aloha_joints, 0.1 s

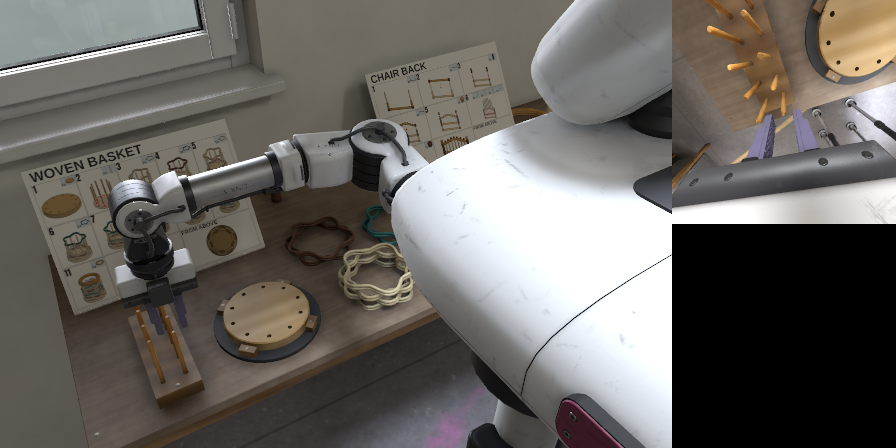R joints 8 101 -91 94 -79 89 -88, 653 345 152, 0 0 -100, -10 -99 0, 26. Torso joints 610. Base. Camera -59 389 813, 72 -36 -59, -47 -88 -5
[0.133, 1.759, -1.580, 1.643, -1.383, 1.550, -1.533, 0.24, 0.610, 0.000, 0.000, 0.000]

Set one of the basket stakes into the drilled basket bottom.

[0.132, 1.717, -1.626, 1.654, -1.430, 1.504, -1.528, 0.24, 0.610, 0.000, 0.000, 0.000]
